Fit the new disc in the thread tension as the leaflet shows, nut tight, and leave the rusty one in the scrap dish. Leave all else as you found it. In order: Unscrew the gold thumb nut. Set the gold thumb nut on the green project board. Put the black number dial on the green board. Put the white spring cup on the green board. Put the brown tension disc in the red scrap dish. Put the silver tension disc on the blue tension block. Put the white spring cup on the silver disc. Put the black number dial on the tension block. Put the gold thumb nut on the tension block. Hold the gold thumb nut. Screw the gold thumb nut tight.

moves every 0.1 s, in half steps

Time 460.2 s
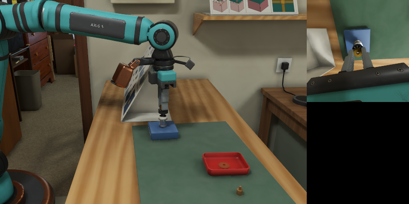C521 R508590467501600500521499402021

R497496501502546501500
hold
hold
hold
R497496501500494500510
R497496501500480500508
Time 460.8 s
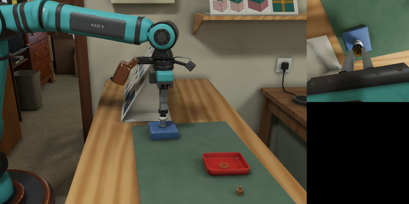C521 R508590467500600500509500400024

R497496501500446500500
R500498500500410500500
R500498500500384500500
R498498499500372500500
R497498501500370500500
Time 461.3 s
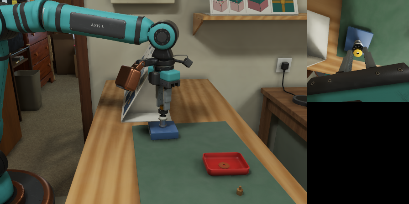C521 R508590467500600500565500424029

R497498501498370499500
R497498501498370499500
R497498501498372499500
R497496501500372500500
R499496502500372500500
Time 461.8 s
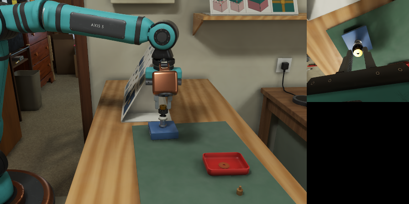C521 R508590467500600500600500508029

R499496502500370500500
R497498501498370499500
R497498501501370498500
R498498499501372498500
R498498499500372500500
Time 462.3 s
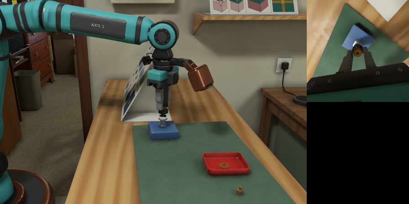C521 R508590468500600500551500586029

R498498499500372500500
R497498501500370500500
R497496501501370498500
R497496501501370498500
R498496499500378500500
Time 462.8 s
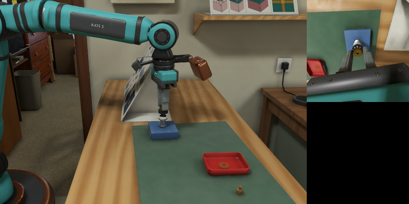C521 R508590467500600500460500592029

R498498499500414500500
R500498500500454500500
hold
R497498501500498500495
R497498501
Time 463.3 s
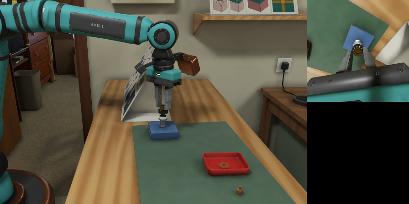C521 R508590467500600500428500570023

R497498501500500500495
hold
R499496502500500500495
hold
R497496501500508500500
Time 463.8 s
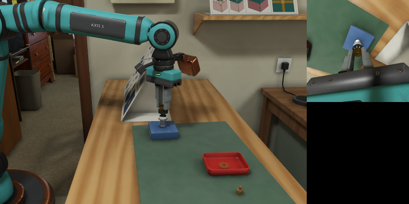C521 R508590467500600500429500570021

R497496501500542500500
R497496501500584500500
R497496501500616500500
R497496501500628500505
R497496501500630500500
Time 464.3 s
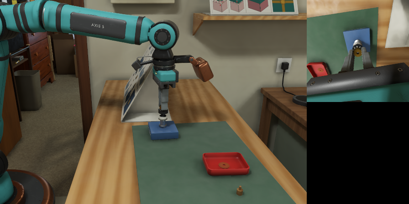C521 R508590467500600500487500599021

R497496501500630500500
R497496501500632500500
R497496501500632500500
R497496501500632500500
R497496501500630500500
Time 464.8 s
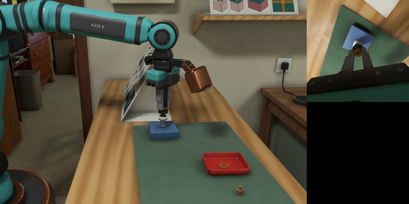C521 R508590467500600500574500567021

R497496501500630500500
R497496501500630500500
R497496501500632500500
R497496501499632502500
R497496501499632502500
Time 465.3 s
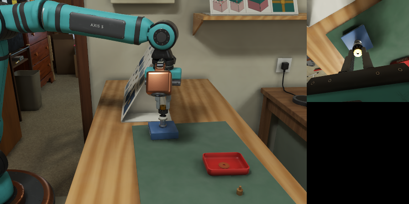C521 R508590467501600500597499478021

R497496501500632500500
R497496501500632500500
R497496501502630501500
R497496501502630501500
R497496501502624501500
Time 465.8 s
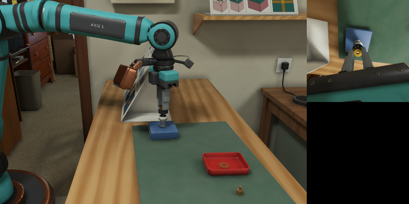C521 R508590467500600500538499407021

R497496501502590501500
hold
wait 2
R497496501500500500500
hold
R497496501500496500510
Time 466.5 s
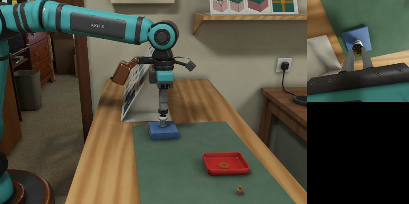C521 R508590467500600500509500400021

R497496501500490500508
R497496501500466500500
R500498500500428500500
R500498500500394500500
R500498500500376500500
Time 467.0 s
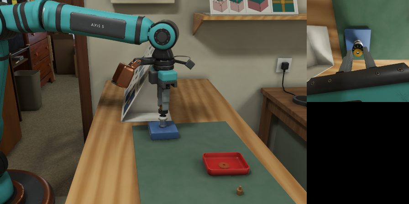C521 R508590467500600500542500409029

R497498501500372500500
R497498501498372499500
R497498501498372499500
R497498501498370499500
R497498501500370500500
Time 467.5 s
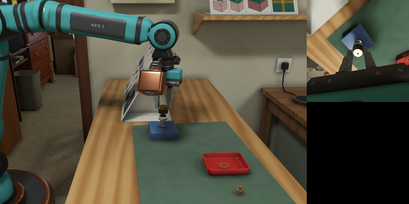C521 R508590467500600500598500480029

R497498501500370500500
R498498499501372498500
R498498499501372498500
R498498499501372498500
R499498502500370500500
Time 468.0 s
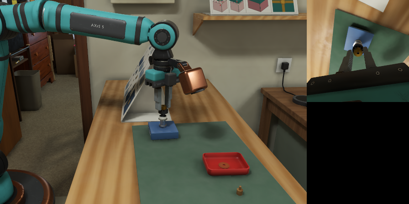C521 R508590467500600500573500568029

R499498502500370500500
R499498502500370500500
R497496501501372498500
R497496501501372498500
R498496499501370498500
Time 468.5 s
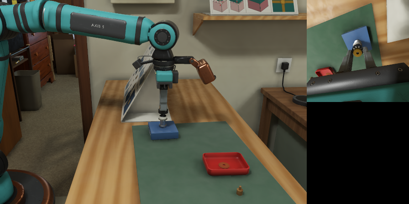C521 R508590468500600500488500599029

R498498499500370500500
R498498499500394500500
R497498501500434500500
hold
hold
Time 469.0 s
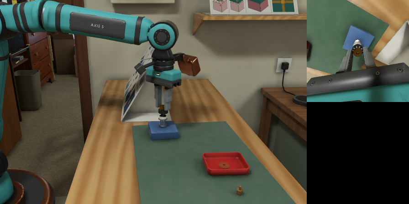C521 R508590467500600500428500570029

R500498500500500500472
hold
hold
hold
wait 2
R497498501500538500500
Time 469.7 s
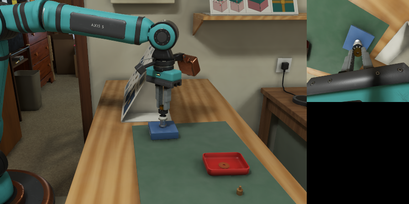C521 R508590467500600500428500570021

R497498501500578500500
R497498501500608500500
R497498501500616500500
R497498501500618500500
R497498501500618500500
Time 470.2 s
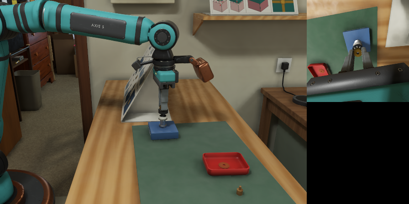C521 R508590467500600500489500599020

R497498501500618500500
R497498501498618499500
R497498501498618499500
R497498501500618500500
R497498501500618500500
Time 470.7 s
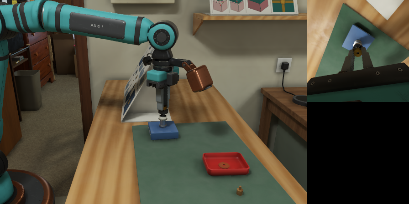C521 R508590467501600500569500573020

R497498501500614500500
R497498501500596500500
R497498501500574500500
R497496501500558500500
R497496501502552501500
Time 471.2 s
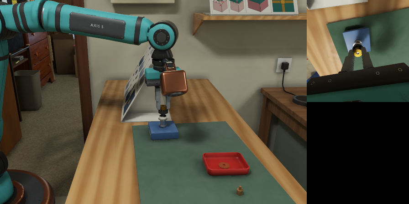C521 R508590467501600500599499514020

R497496501502550501500
R497496501502550501500
R497496501500550500500
R497496501499550502500
R497496501499550502500
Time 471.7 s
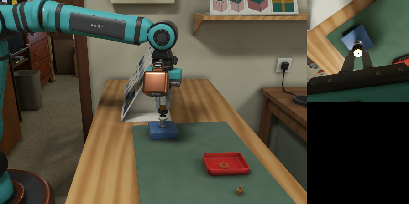C521 R508590467500600500597500477020

R497496501500550500500
R497496501500550500500
R497496501500550500500
R497496501500548500500
R497496501500548500500
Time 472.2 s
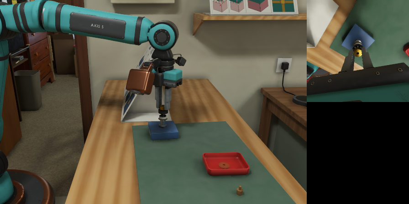C521 R508590467500600500583500444020

R497496501500550500500
R497496501500550500500
R497496501502550501500
R497496501502548501500
R497496501502540501500
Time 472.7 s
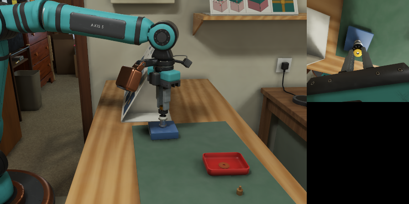C521 R508590467500600500558500418020

R497498501500500500500
hold
hold
hold
hold
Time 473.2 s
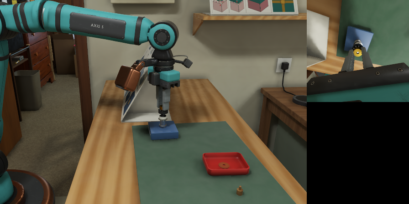C521 R508590467500600500557500418020

R499498502500498500516
hold
hold
hold
hold
R498484499
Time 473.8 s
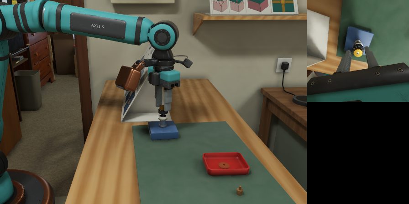C521 R508591468500600500558500418036

R498464499
R493438500499500497503
R484418502499500494513
R472408505498500484500
R458410508496500473511
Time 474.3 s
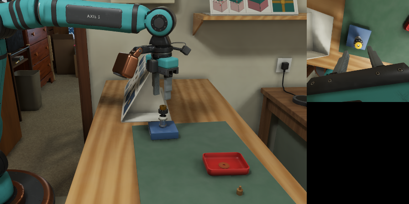C521 R507579468503600499558498418049

R447414508495500465500
R438418509494500459506
R442428507494500462500
R449440507495500468500
R466458504497500479500
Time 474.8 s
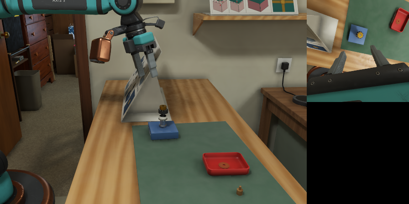C521 R495563469528596496555480419066

R481476504498500489500
hold
hold
hold
hold
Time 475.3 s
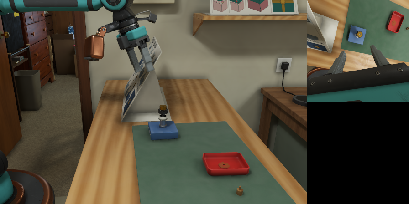C521 R493560470533594495554477419066

hold
hold
hold
hold
hold
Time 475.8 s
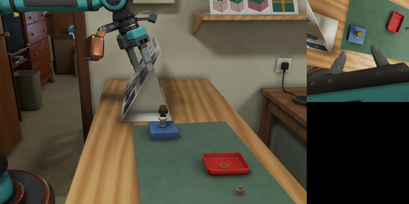C521 R493560470533594495554477419066

done
